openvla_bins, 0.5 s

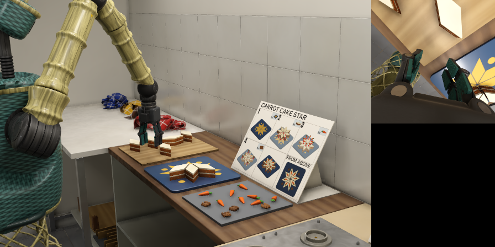R -147 75 2067, 4 97 24, 90 7 -43, 58. Base. Camera 677, -4 -97 -25

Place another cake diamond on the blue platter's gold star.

87 111 211 126 69 112 132 128 128 128
